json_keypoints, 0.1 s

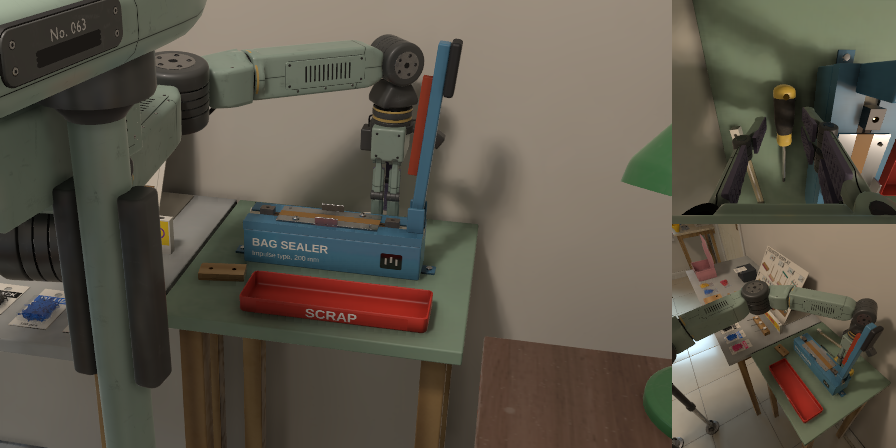R 856 -175 66, 0 0 -100, -99 -12 0, 45. Base. Camera -449 -498 642, 87 27 -41, 31 -95 3
{"arm": {"points": [856.1, -175.1, 185.8, 888.3, -170.8, 65.8, 824.0, -178.8, 65.7]}, "base": [0.0, 0.0, 0.000]}

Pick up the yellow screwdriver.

{"arm": {"points": [856.4, -176.0, 163.8, 888.6, -171.7, 43.8, 824.3, -179.8, 43.7]}}
